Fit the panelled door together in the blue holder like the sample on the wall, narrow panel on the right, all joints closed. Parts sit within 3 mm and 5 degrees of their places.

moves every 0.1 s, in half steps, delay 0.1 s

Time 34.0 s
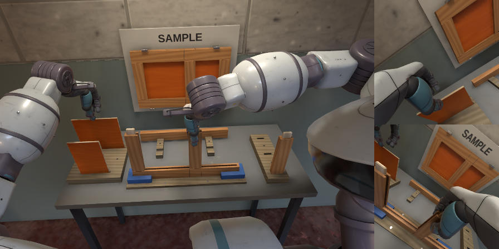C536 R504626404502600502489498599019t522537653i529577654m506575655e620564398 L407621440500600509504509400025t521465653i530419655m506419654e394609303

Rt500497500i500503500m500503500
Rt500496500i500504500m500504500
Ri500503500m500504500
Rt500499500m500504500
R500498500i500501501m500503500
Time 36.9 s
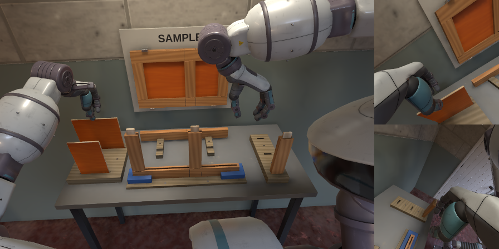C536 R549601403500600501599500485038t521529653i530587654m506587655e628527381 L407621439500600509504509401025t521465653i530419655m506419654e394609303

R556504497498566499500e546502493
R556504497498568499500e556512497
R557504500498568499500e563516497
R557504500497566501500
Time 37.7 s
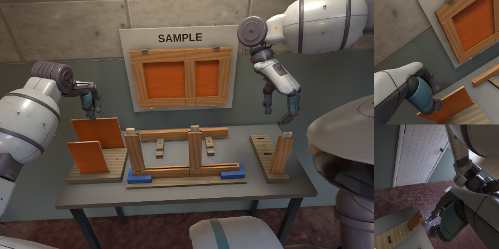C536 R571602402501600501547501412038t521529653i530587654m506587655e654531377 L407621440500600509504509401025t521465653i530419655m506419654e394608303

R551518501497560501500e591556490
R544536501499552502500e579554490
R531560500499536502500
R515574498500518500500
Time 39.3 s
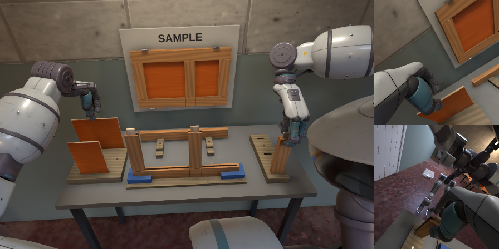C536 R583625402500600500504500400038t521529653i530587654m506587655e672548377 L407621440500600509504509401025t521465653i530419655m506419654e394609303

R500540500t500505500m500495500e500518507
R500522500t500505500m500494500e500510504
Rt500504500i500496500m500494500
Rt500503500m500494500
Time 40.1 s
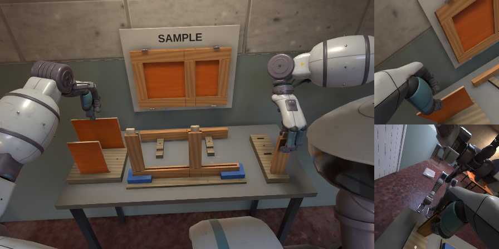C536 R583632402500600500504500400018t522538654i529578654m506574655e671551379 L407621440500600509504509400025t521465653i530419655m506419654e394609303

Ri500496500m500501499
Ri500496500
Rt500504499i501500500m500498499
Rt501510498i500498499m500496499
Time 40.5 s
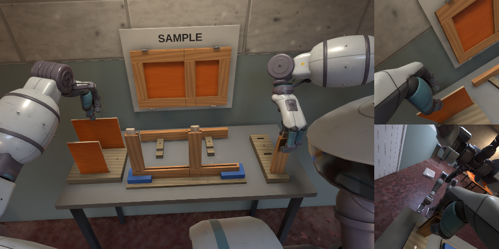C536 R583632402500600500504500400019t521536654i530574655m506575654e671551379 L407621440500600509504509400025t521465653i530419655m506419654e394609303

Rt502515497i500495498m500495499
Rt502515496i499492497m500495498
Rt501514496i500491497m500494498
hold
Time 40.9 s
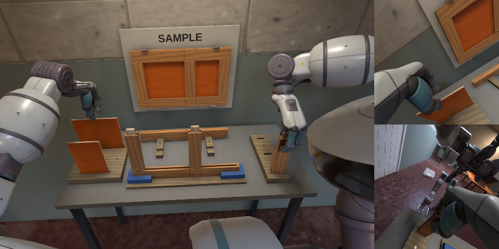C536 R583632402500600500504500400015t522539653i529575654m506574654e671551379 L407621440500600509504509400025t521465653i530419655m506419654e394609303

R500492500
R500480500
R500456500
R500434500500498500500
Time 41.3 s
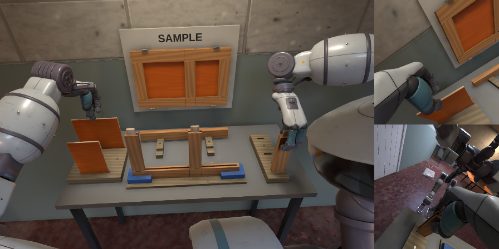C536 R583630402500600500504500400015t522539653i530575654m506574655e672551378 L407621440500600509504509400025t521465653i530419655m506419654e394609303

R496422500500490500500e490464489
R490428501500476500500e476464497
R480448502500460500500e458474512
R474474505500444500500e446486523
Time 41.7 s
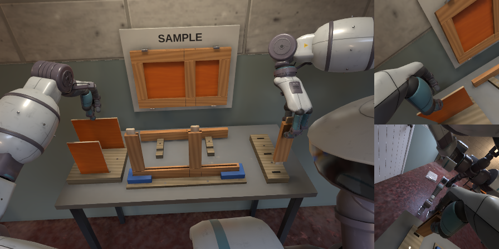C536 R582615402499600500515501401015t522539653i530575654m506574655e670545376 L407621439500600509504509401025t521465653i530419655m506419654e394609303

R469496504498434499500e437494529
R466502505501428498500e434498530
R465502504501426498500e439498526
R465500504501426498500e444498522
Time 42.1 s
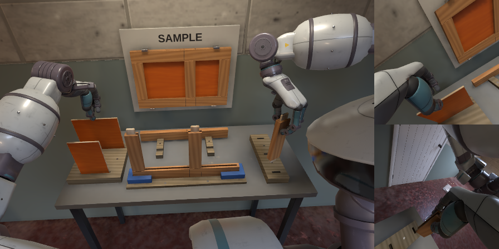C536 R576614403499600500557500418015t522539653i530575654m506574655e659543381 L407621440500600509504509400025t521465653i530419655m506419654e394609303

R466500502500426500500e449498518
R466500505500426500500e455492512
R465500504503426499500e459482505
R465500504503426499500e462476500
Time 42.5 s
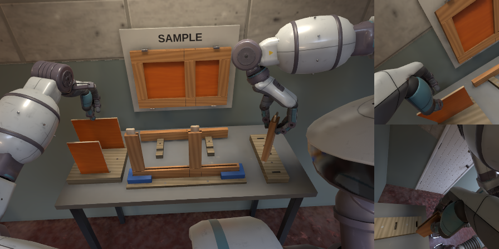C536 R569614404500600499590500457015t522539653i530575654m506574655e648543385 L407621440500600509504509400025t521465653i530419655m506419654e394609303

R465500504502426501500e466462491
R465500504502426501500m501493497e472456485
R465500504502426501500e482468487
R463500503502426501500e494488494 L500500500
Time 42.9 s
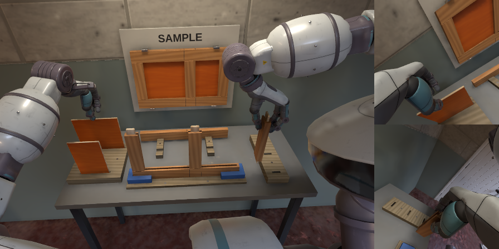C536 R562614404500600499600500507015t522539653i530575654m506574655e641536384 L407621440500600509504509400025t521465653i530419655m506419654e394608303

R464500506502426501500e504498498
R465500504502426501500e511500497
R463500503501426503500e519500495
R464500501501426503500
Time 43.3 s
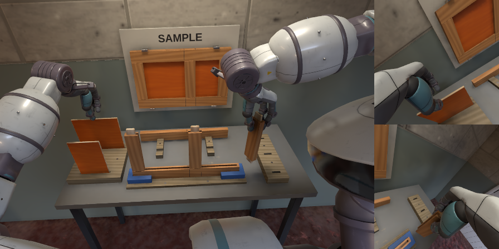C536 R554614405501600500583499556015t522539653i530575654m506574655e641535383 L407621440500600509504509400025t521465653i530419655m506419654e394609303

R463500503501426503500e536524503
R463500503501426503500e541534506
R463500503501428503500e543530503
R464500501501428503500e549524497
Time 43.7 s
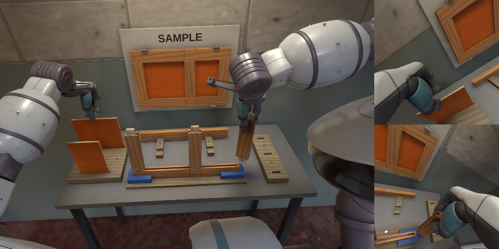C536 R546614406501600500539499592015t522539653i530575654m506574655e647539384 L407621440500600509504509400025t521465653i530419655m506419654e394608303

R468502499501434503500e549526497
R472504499500444504500e543540503
R480510502500460504500e531542507
R489522503500476504500
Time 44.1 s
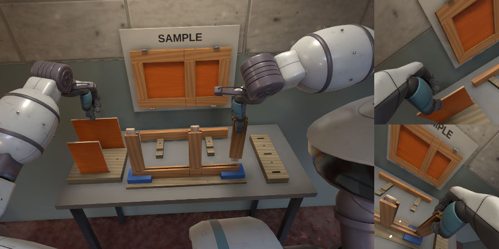C536 R541614406501600501504499600015t522539653i530575654m506574655e653544384 L407621439500600509504509401025t521465653i530419655m506419654e394609303

R494520501501490503500
R499514497
hold
R500500500499500502500
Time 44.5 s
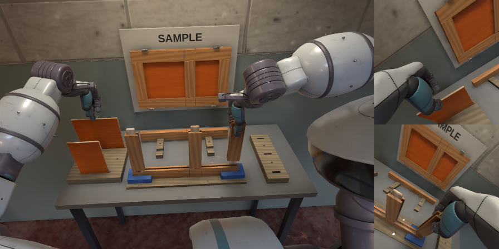C536 R540618406500600501497499600015t522539653i530575654m506574655e655548385 L407621440500600509504509400025t521465653i530419655m506419654e394609303

hold
hold
hold
hold
R500502500501496498500
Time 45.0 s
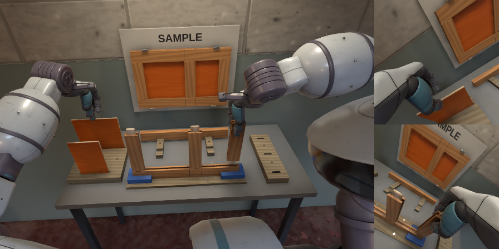C536 R540618406500600500497500600015t522539653i530575654m506574655e656549385 L407621440500600509504509400025t521465653i530419655m506419654e394609303

R501506503499494497500
R501510503499494497500
R501512503499494497500
R500514500
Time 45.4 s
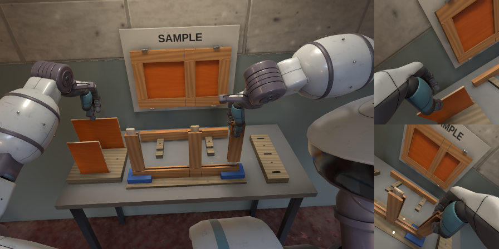C536 R540619406501600500493500600015t522539653i530575654m506574655e656549385 L407621440500600509504509400025t521465653i530419655m506419654e394609303

R501514498
R501518498
R501520498502500501500
R499522497503500499500
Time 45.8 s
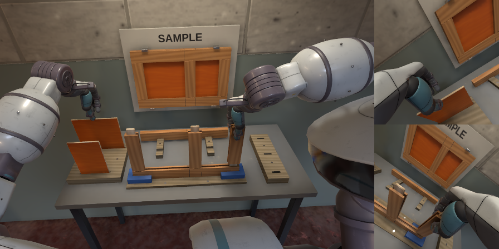C536 R540622406502600500492500600015t522539653i530575654m506574655e656551386 L407621440500600509504509400025t521465653i530419655m506419654e394609303

R499520497
R499512497
hold
hold
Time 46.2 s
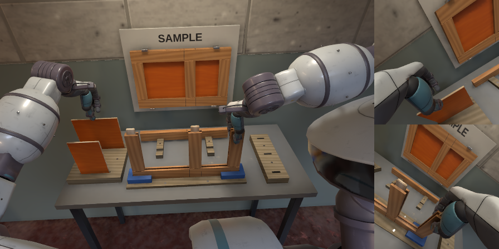C536 R540625406502600502492499600015t522539653i530575654m506574654e655553387 L407621440500600509504509400025t521465653i530419655m506419654e394609303

hold
Rt501507499i500496499m500496499 L499514497
Rt500499500i500499500m500499500 L499530497499500502500
R500490500i500501500m500501500 L499550497
R499474502 L501562498t500498500i500502500m500501500
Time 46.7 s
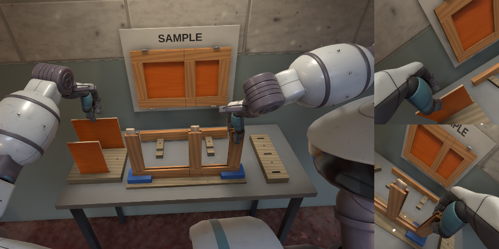C536 R540625406502600502492499600016t522538654i530575654m506574655e655553387 L407624439499600509504509400025t521465653i530419655m506419654e394609302

R499446502t500500499i500501500m500502500e504468486 L501558498t500494500i500505500m500505500
R502422501i500502500e508458479 L501542498
R507406500t500496500i500505500m500505500e516472482 L499520497t500495500i500505500m500505500
R518406502t500492500i500509500m500509500e526498488 Lt500495500i500505500m500505500
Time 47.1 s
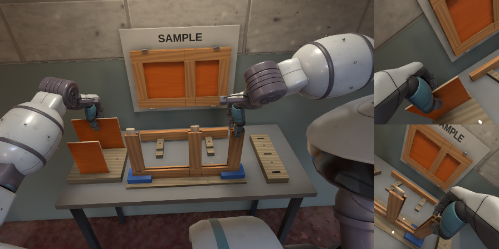C536 R540616406502600502492499600020t522537653i530577654m506576655e656547384 L407634439499600509504509400017t521460653i530423655m506423654e393611299

R546424509499502502500t500494500i500507500 Lt500495500i500505500m500505500
R573448515 Lt500495500i500505500m500505500
R596470519 L502498501t500495500i500505500m500505500
R606486518500502500500 Lt500495500i500506500m500505500
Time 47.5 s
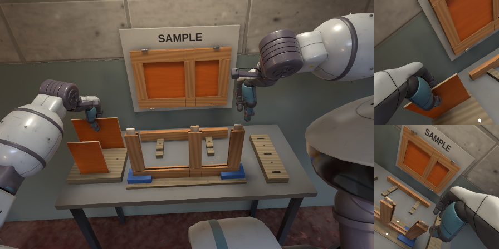C536 R548600407501600501493499600034t522530653i530585654m506585655e666547380 L407636439499600509504509400005t521455654i530429655m506429654e393611299

R610494520499504502500t499500500e601524442 Lt500499500i500502500m500501500
R610496520 Lt501493497i500504498m500501498
R610494520 Lt501487495i500507497m500502498
R610496520498502499500 Lt502484494i500509496m500504498
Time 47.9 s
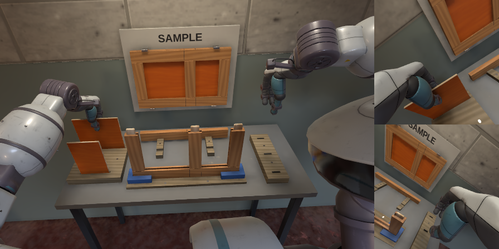C536 R569598411500600501494499600035t521530653i530585654m506585655e686552369 L407635439499600509504509400003t521454654i530431655m506431655e393611299

R603496519e576552446
R591498516500504500500e562552453 Lm500505498
R568500511
R542498507
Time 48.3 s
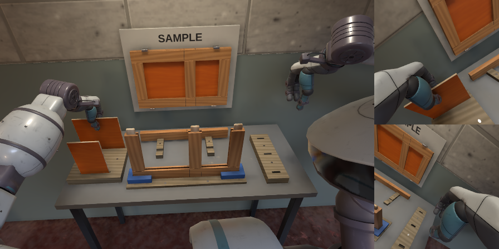C536 R590597415500600500496500600035t521530653i530585654m506585655e702563358 L407635439499600509504509400001t522452653i530431655m506431654e393611299

R517498503
hold
R500500500
hold
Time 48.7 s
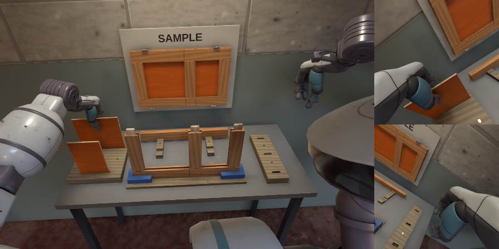C536 R596597416500600501496499600035t521530653i530585654m506585655e705565354 L407635439499600509504509400001t522452653i530431655m505431654e393611299

hold
R500500500
L500496500
L500486500
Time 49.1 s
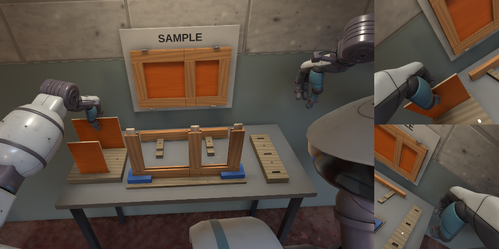C536 R596597416500600501496499600035t521530653i530585654m506585655e706565354 L407635439499600509504509400001t522452653i530431655m505431654e393611299

L500470500e500488504
L499444497
L499422497
L504402498
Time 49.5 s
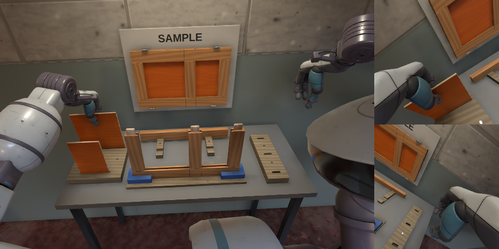C536 R596597416500600501496499600035t521530653i530585654m506585655e705565354 L407628439499600509504509400001t522452653i530431655m505431654e393609300

L511390497
L525386490
L540392480
L560404471497500501500e504472524
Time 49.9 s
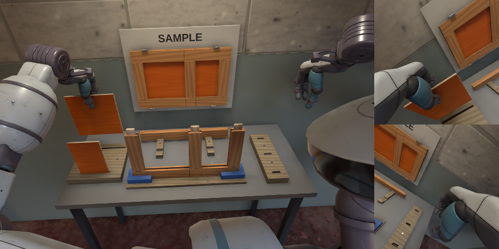C536 R596597416501600501496499600035t521530653i530585654m506585655e705565354 L410606437499600509504509400001t522452653i530431655m505431654e394606306

L577418463t501487496i499510497e504474521
L588432456
L593442452497500501500
L594448450
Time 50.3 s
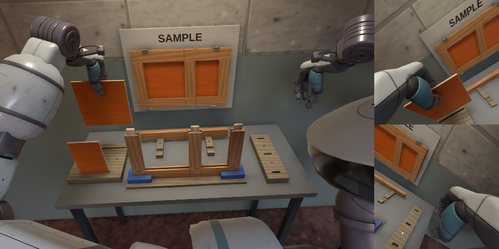C536 R596597416500600501496499600035t521530653i530585654m506585655e705565354 L426591430499600508504508400001t521453653i530432655m505431654e395602310

L596448451497500498500
L595448453497500498500
L595448453
L598450452496500500500e518476547
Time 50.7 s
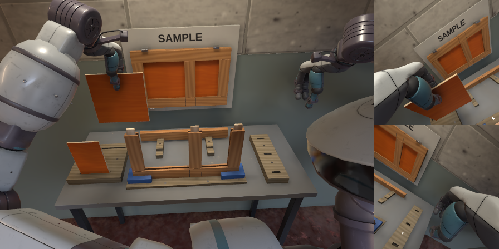C536 R596597416500600501496499600035t521530653i530585654m506585655e705565354 L445580420499600507504507400001t521453653i530432655m505431654e397599315

L598452452
L598460452e516464538
L597476454e512458526
L587490457e508456514
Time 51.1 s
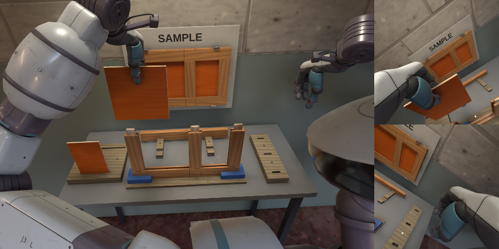C536 R596597416500600500496500600035t521530653i530585654m506585655e705565354 L465571410499600506504506400001t521453653i530432655m505431654e400594324

L576502465e507466511
L550512477e502484504
L529518487
L509514496
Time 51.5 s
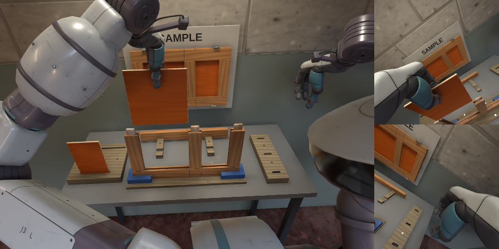C536 R596597416500600501496499600035t521530653i530585654m506585655e705565354 L478572404499600505504505400001t521453653i530432655m505431654e402587326

hold
hold
hold
hold
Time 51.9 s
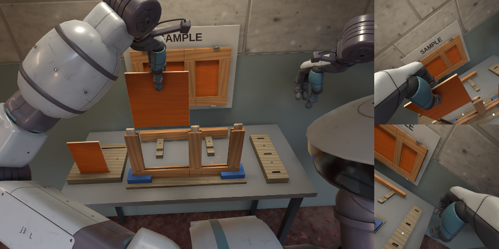C536 R596597416500600501496499600035t521530653i530585654m506585655e705565354 L479573404500600505504505400001t521453653i530432655m505431654e401588326

L501502498502500501500
L499508497504498500500
L499516497
L499522497503498499500
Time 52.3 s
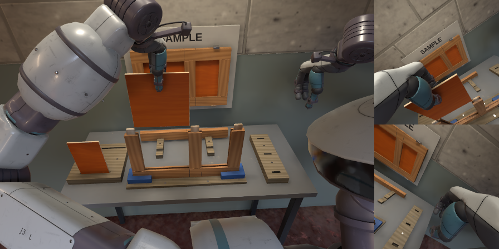C536 R596597416500600501496499600035t521530653i530585654m506585655e706565354 L479575404499600507505507400001t521453653i530432655m505431654e401589324

L501526498
L500524500
L500516500
hold
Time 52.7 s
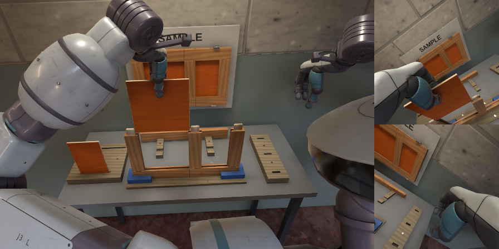C536 R596597416500600501496499600035t521530653i530585654m506585655e706565354 L479579404500600507505507400001t521453653i530432655m505431654e400590322

hold
hold
hold
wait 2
L500502500
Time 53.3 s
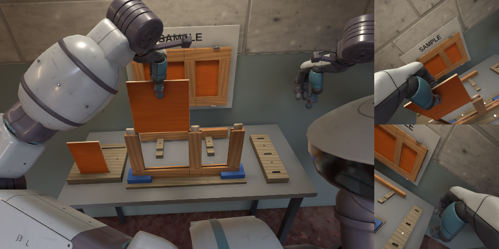C536 R596597416500600501496499600035t521530653i530585654m506585655e705565354 L479580404500600508505508400001t521453653i530432655m505431654e400591322

L502506501
L502510501
L502510501
L501510498
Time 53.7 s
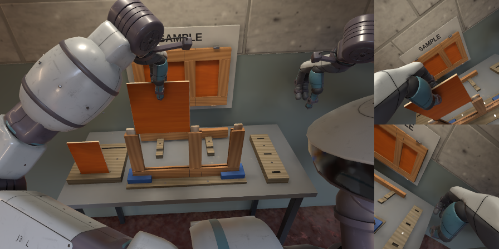C536 R596597416500600501496499600035t521530653i530585654m506585655e705565354 L479581404500600508505508400001t521453653i530432655m505431654e399591322

L501510498
hold
hold
hold
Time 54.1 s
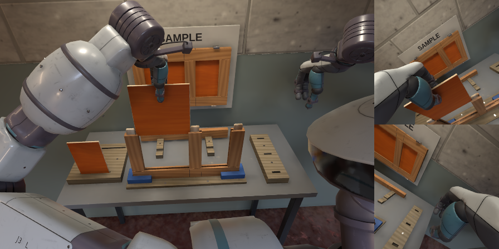C536 R596597416500600501496499600035t521530653i530585654m506585655e705565354 L479583404500600508505508400001t521453653i530432655m505431654e399592321

L500512500
L498526499
L498550499
L500566500e484518464
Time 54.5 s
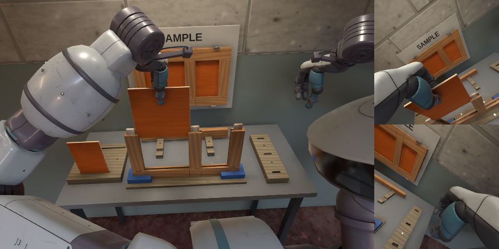C536 R596597416500600501496499600035t521530653i530585654m506585655e706565354 L479586403499600508505508400001t521453653i530432655m505431654e399593320

L500578500
L498578499501500498500
L498580499
L498580499
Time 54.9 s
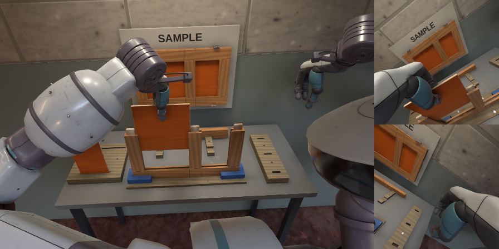C536 R596597416500600501496499600035t521530653i530585654m506585655e706565354 L479602404500600508505508400001t521453653i530432655m505431654e396597313

L500580500
L500576500
L500568500
L500556500
